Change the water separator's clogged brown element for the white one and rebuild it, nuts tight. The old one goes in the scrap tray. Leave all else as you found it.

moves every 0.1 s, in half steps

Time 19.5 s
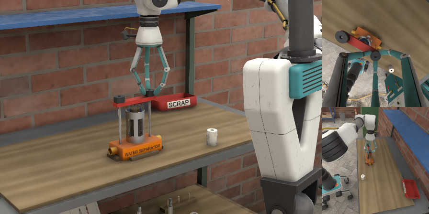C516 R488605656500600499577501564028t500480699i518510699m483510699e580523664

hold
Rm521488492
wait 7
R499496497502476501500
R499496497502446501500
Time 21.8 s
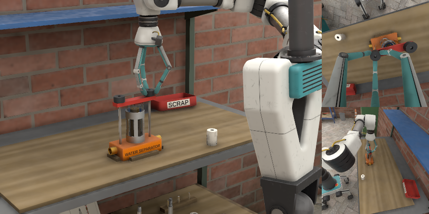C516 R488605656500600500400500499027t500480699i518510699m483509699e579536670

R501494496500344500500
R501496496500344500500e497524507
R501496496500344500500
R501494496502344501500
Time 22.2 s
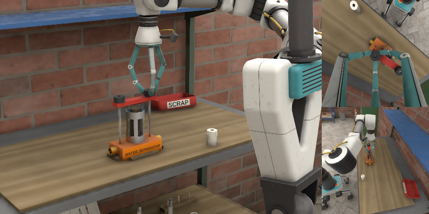C516 R488605656500600500436500423027t500480699i518510699m483509699e578540671

R501496496500344500500e501524507
R501494496500344500500
R501496496500344500500
R501496496502346501500e500524506
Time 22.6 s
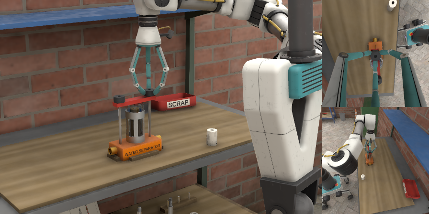C516 R488605656500600500518500402027t500480699i518510699m483509699e578544672

R501496496502346501500
R501494498502344501500e500516506
R501494498500344500500
R501494498500348500500
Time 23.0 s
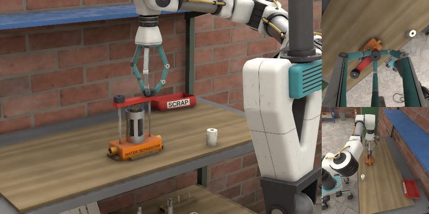C516 R488605656500600500586500449027t500480699i518510699m483509699e577547673

R501496498500368500500e502520505
R501496498500394500500t500512496i485489494m516492494
R501494498500432500500t500504499i495496498m505497498
Rt500499500i501500500m499500500
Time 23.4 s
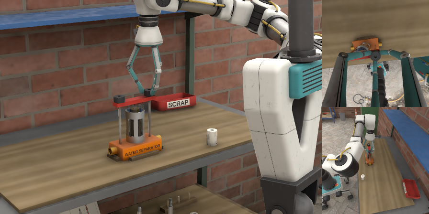C516 R488605656500600500600500503029t500479699i518511699m482509699e577549673

Rt500499500i501500500m499501500
Rt500498500i502500500m500501500
Rt500498500i502501500m499501500
Rt500497500i503502500m498502500
Rt500498500
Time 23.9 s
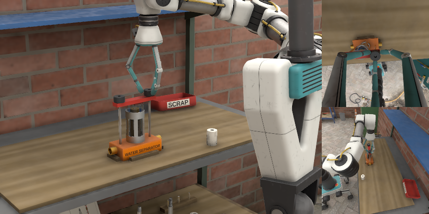C516 R488604656500600500600500506035t500476699i521512700m479511700e577549673

Ri502501500m498502500
Rt500499500m498501500
R501498496500504500500
R501498496500524500500m499501500
R501498496500552500500t500499501e508494501
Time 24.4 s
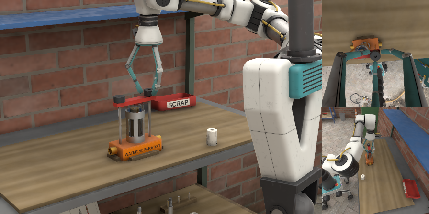C516 R488604656500600500600500503040t500474699i523513700m477513700e577549673

R499498497500592500500
R499498497500624500500e505482498
R499498497500644500500
R500498496500652500500
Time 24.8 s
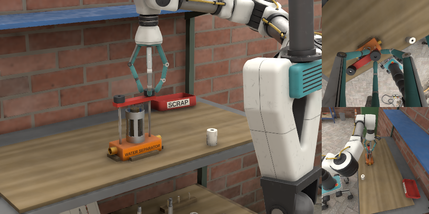C516 R488604656500600500585500447041t500473700i523513700m477514700e577547673

R501498496500654500500e503482497
R501496496501656498500
R501496498501656498500
R500496496500656500500e504480495
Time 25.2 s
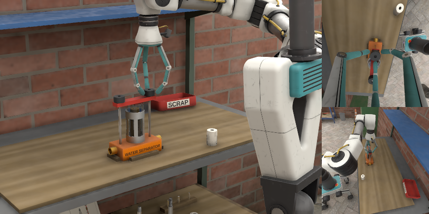C516 R488604656500600500515500401041t500473700i523513700m477514700e578544672

R499498497500654500500
R501498496500654500500
R501496498500656500500e504480495
R501496496500656500500
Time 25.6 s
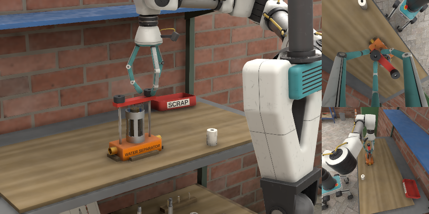C516 R488605656500600500434500424041t500473700i523513700m477514700e578541671

R500496496500656500500e503474493
R500498496500656500500
R499498497500656500500e503476493
R501498498500656500500
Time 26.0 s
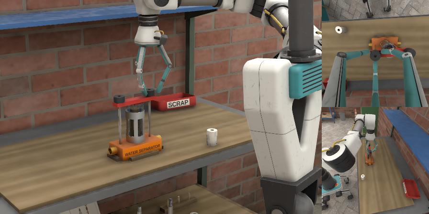C516 R488604656500600500400500501041t500473700i523513700m477514700e579536670

R501498498500654500500e506474491
R501498496500654500500
R501498498500656500500e506472490
R501496496500656500500
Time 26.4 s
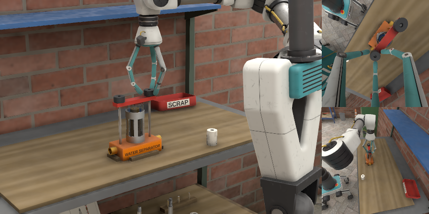C516 R488605656500600500436500577041t500473700i523513700m477514700e579532669

R501496498500656500500e504472489
R501496496500656500500
R500498496500656500500e503470486
R500498496500652500500
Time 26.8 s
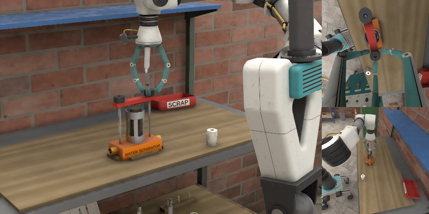C516 R488604656500600500518500598041t500473700i523513700m477514700e580527666

R499498497500632500500
R501496498500606500500t500504500i497498500m503498500e502480490
R501496498500566500500t500506500i495497500m505497500
R501496496500534500500t500506500
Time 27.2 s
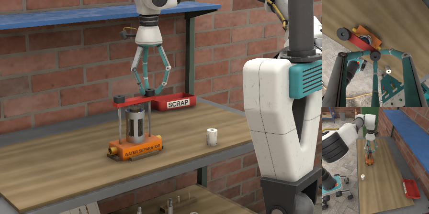C516 R488604656500600500573500568034t500477700i520512700m479512700e580523664

Rt500506500i495497500m505497500
Rt500502499i498499499m501499499
Rt500507497i490495497m508495497
Rt500514495i483490494m516491494
Rt500518494i477487491m521488492
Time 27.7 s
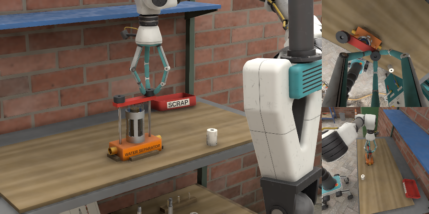C516 R488604656500600500577500564028t500481699i518510699m483510699e580523664

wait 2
R501498498502476501500
R501498498502446501500
R501498498500406500500e501524513
R501496498500376500500
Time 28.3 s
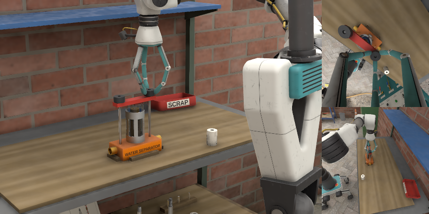C516 R488604656500600500560500580027t500481699i518511699m482509699e580524665

R501496498500356500500e502532516
R501496498500348500500
R501496498500346500500i480487492m522491492e500534515
R501496498500344500500
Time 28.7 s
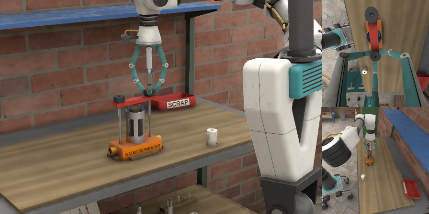C516 R488604656500600500483500599027t500480699i518510699m482509699e579529667

R501496498499344502500e499530513
R501496498500344500500
R499496497500344500500
R499496497500344500500e498528510
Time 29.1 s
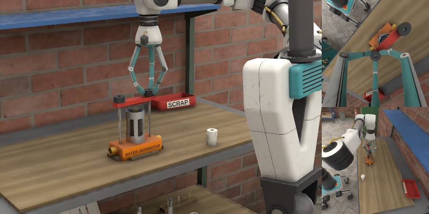C516 R488604656500600500414501551027t500481699i518510699m483510699e579534669

R499498497500344500500
R499496497500346500500e501526509
R499496497500346500500t500516495i478488491
R499496497500344500500e497526507
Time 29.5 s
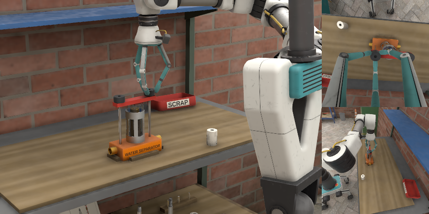C516 R488604656501600500405501467027t500481699i518510699m483510699e578538671

R499496497500344500500
R500496496501344503500e500520506
R500496496500344500500
R500496496500344500500
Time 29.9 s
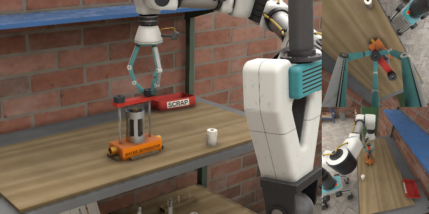C516 R488604656500600500464500407027t500481699i518510699m483510699e578542672

R500496496500344500500e496520505
R500496496500344500500
R501496496501344503500
R501496496501344503500e504520506
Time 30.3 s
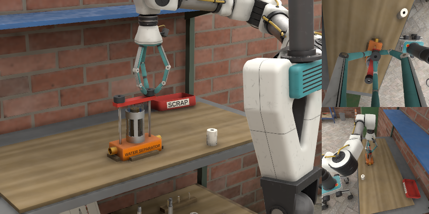C516 R488604656500600500548500412027t500481699i518510699m483510699e577545673

R501496496502344501500
R501496496500348500500
R501496496500368500500
R501496496500394500500t500512497i483491494m517493495e503512503
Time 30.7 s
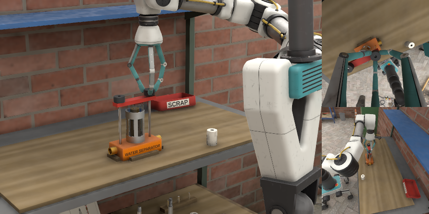C516 R488604656500600500597500477027t500481699i518510699m482510699e577549673

R501496496502432501500t500504499i494497498m506498498
Rt500499500i501500500m499500500
Rt500499500i501500500m499501500
Rt500499500i501500500m499501500
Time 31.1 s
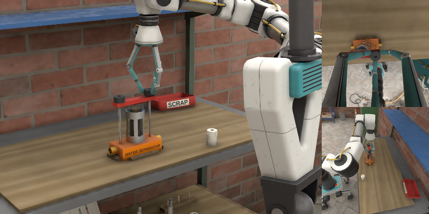C516 R488604656499600500600501506031t500479699i520511699m480510699e577549673

Rt500498500i502501500m498501500
Rt500496500i503502500m497502500
hold
hold
Rt500499500m499501500
